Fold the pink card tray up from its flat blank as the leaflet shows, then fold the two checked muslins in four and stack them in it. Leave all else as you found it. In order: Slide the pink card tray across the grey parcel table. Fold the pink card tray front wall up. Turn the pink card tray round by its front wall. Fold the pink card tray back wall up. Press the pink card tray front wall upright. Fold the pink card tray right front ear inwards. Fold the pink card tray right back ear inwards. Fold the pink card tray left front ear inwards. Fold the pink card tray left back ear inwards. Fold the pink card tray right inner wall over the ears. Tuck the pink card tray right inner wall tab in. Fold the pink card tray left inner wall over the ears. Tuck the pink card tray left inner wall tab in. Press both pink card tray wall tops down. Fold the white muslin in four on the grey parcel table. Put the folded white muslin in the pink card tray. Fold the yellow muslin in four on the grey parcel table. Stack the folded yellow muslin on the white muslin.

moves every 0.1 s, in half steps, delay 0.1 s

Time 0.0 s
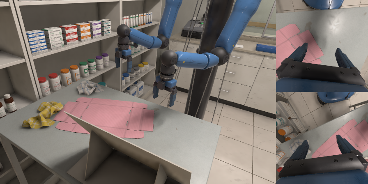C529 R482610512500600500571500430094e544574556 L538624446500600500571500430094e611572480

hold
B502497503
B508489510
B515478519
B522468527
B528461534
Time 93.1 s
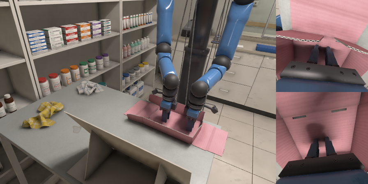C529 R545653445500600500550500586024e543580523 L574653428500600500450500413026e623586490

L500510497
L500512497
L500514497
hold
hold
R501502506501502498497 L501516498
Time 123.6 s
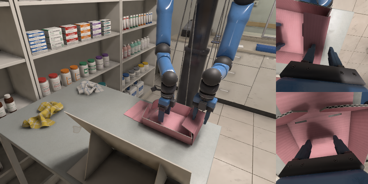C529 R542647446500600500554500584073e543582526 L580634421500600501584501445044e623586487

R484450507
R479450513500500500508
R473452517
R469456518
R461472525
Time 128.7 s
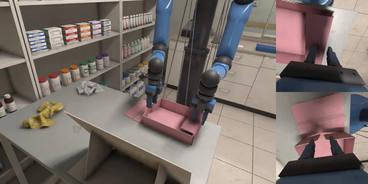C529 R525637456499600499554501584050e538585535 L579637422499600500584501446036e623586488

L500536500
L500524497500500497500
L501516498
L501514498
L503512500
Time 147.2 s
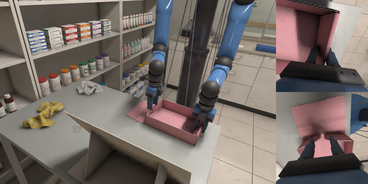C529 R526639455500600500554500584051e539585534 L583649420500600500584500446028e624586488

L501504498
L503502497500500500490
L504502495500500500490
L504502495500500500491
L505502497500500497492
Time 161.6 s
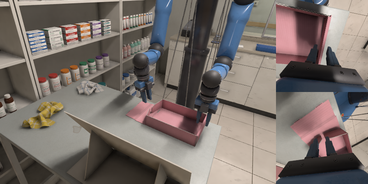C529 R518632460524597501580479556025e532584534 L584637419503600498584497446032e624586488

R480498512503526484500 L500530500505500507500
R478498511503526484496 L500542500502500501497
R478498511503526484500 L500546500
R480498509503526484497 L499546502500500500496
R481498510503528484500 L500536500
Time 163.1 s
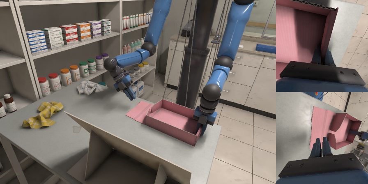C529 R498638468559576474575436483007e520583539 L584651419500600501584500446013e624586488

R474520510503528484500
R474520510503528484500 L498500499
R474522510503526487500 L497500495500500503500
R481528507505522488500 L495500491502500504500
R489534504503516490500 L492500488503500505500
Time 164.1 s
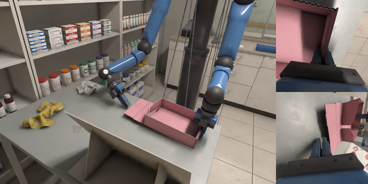C529 R492650470562568461557427463008e515582539 L582651414494600505584508446013e623584482

L497498495502500504500
hold
L498500499
R500500500500500500503
R500500500500500500503
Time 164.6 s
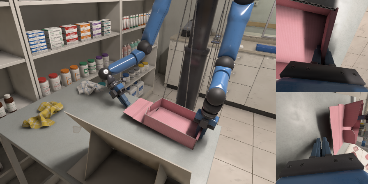C529 R492650470562568461557427463011e515582540 L581651414492600506584510446013e622584481

R500498500500500500495
hold
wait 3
R500500500
R500498500
R501488498
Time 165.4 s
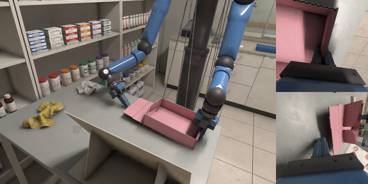C529 R492650470562568461557427463002e515582540 L581651414492600506584510446013e622584481

R504476498
R509464495
R517456488
R531462479
R546474470
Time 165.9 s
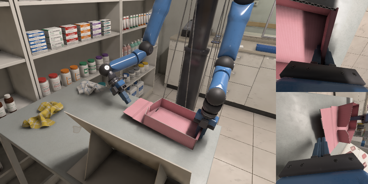C529 R495641468562568461557427463002e519583541 L581651414492600506584510446013e622584481

R559490463
R563502459
R563506459
R562506460
R556506464
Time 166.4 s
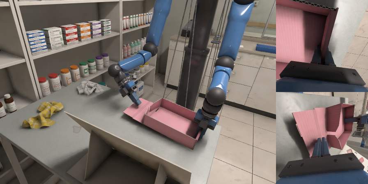C529 R512640457562568461557427463002e526585540 L581651414492600506584510446013e622584481

R550504468
R541504472
R535504477
R532502480
R532502480
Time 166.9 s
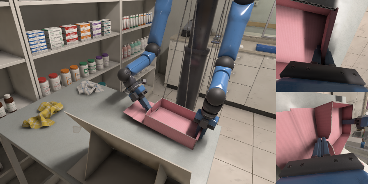C529 R524641449562568461557427463002e529585539 L581651414492600506584510446013e622584481

R532502480
R529502480
R511500493
R491498505
R477498515
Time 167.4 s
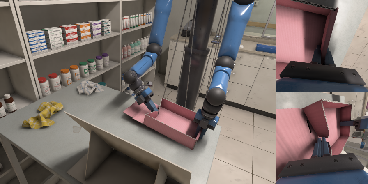C529 R530642446562568461557427463002e530585538 L581651413492600506584510446013e622584481

R472496521
R471496520
R468496520
R460494526
R451494534
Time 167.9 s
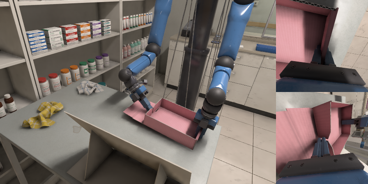C529 R522641451562568461557427463002e528585540 L581651414492600506584510446013e622584481

R439494543
R430492546
R428492546
R429496545
R437506541
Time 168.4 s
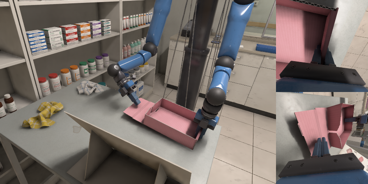C529 R501639464562568461557427463002e522584541 L581651414492600506584510446013e622584481

R449520536
R469534521
R491544508
R499540502
R502528501
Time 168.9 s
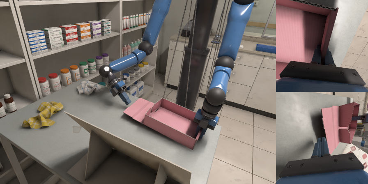C529 R494647469562568461557426463002e516582540 L581651414492600506584510446013e622584481

R502514501
hold
R500500500
hold
R501500498
R507500495
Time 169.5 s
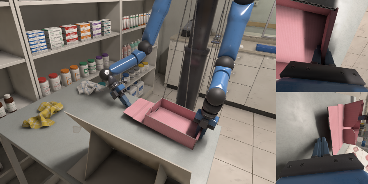C529 R494650469562568461557427463002e516582539 L581651414492600506584510446013e622584481

R512498492
R519498490
R526498485
R527498483
R523498485
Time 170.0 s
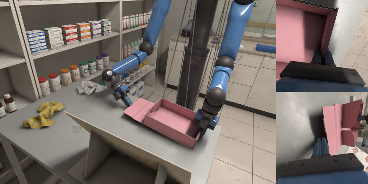C529 R500650465562568461557427463002e519583539 L581651413492600506584510446013e622584481

R519494487500500503500 L500498500500500500500
R520490488 L499500502498500499500
R519488490502500504500 L497500503497500497500
R518488491505500507500 L496500505497500497500
R515486492506500508500 L495500503497500497500
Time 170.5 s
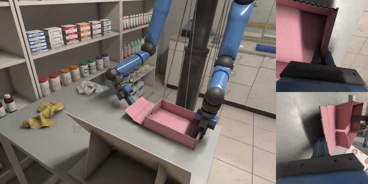C529 R504647463558572463561431461002e522584540 L582651413497600502584504446014e622584481

R514484493507500511500 L495502503498500496500
R512484495507500511500 L495502503497502497500
R509482495507500511500 L496502505497500497500
R508482494508500512500 L496502505497500497500
R511484493508500512500 L497502503497500497500
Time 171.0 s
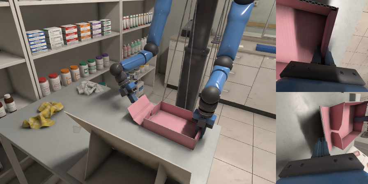C529 R506642461551580467567440457002e526585542 L581651414501600500584499446013e621584482

R509486495506500508500
R508492496503500505500
R505496497
hold
hold
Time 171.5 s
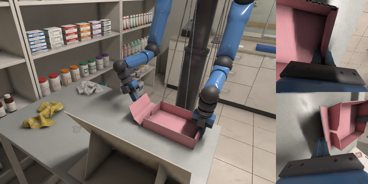C529 R507640461547583470570445455002e528585542 L581651414501600500584499446013e621584482

R505498497503500503500
R509494495503500505500
R512490492506500508500
R515486492507500511500
R516486490508500512500
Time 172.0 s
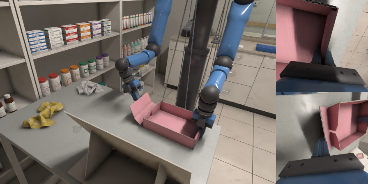C529 R509637459541587474574451453002e529586541 L581651414501600500584499446013e621584482

R517488488508500512500
R517488488508500512500
R517490488508500512500
R520492488508500512500
R520494488507500511500
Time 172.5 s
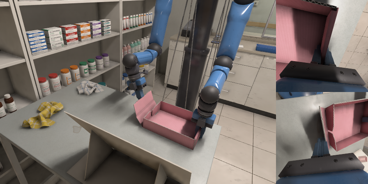C529 R513633457529594481579465449002e531585539 L581651414501600500584499446013e621584482

R516498490506498508500
R512500492505498507500
hold
R504506498
hold
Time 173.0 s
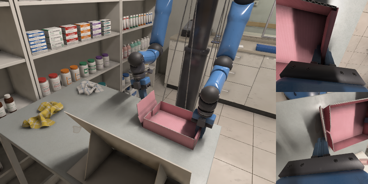C529 R515631455524596484581471449002e532585537 L581651414501600500584499446013e621584482

hold
R505504497503500503500
R509500495505500507500
R515496492506500508500
R516492490507500511500
R516490490508500512500
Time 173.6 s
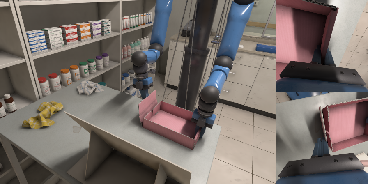C529 R518630454516598489583480447002e533585535 L581651414501600500584499446013e621584482

R516488490510500513500
R517490488508500512500
R517494488508500512500
R519494487508500512500
R519494487507500511500
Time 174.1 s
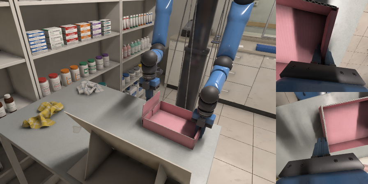C529 R522628451505600497584494446002e536583530 L581651414501600500584499446013e621584482

R519496487505500509500
R519500490505500507500
R519502490
R517504488
R515506489
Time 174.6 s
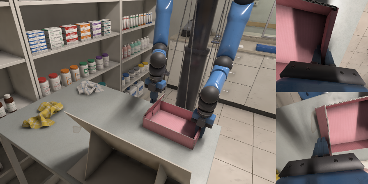C529 R527628448500600501584501446002e538581526 L581651414501600500584499446013e621584482

R516506490
R515508492
R513510490
R512512492
R511512493
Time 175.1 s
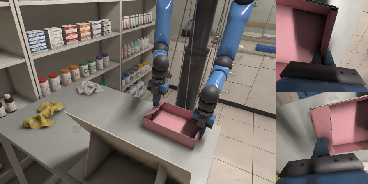C529 R530631446499600501584501446002e539581524 L581651414501600499584499446013e621584482

R509514495
R508516496
R505514497
R504510498
hold
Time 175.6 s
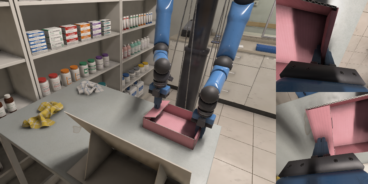C529 R532634445500600501584501446002e539581524 L581651414501600499584499446013e621584482

hold
hold
R499502502498500499508
R495502503
R493502505500498500523
R491504508
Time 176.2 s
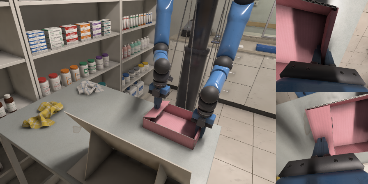C529 R531634445500600500584500446012e539581525 L581651414501600499584499446013e621584482

R489502507
R489502507501502498516
R488502508
R489502507500500500500
R492504506
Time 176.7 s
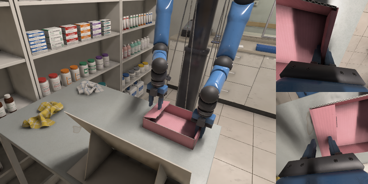C529 R528634447500600500584500446042e538581526 L581651414501600499584499446013e621584482

R495510503
R497514503
R499514502
R500514500500500500496
R500514500
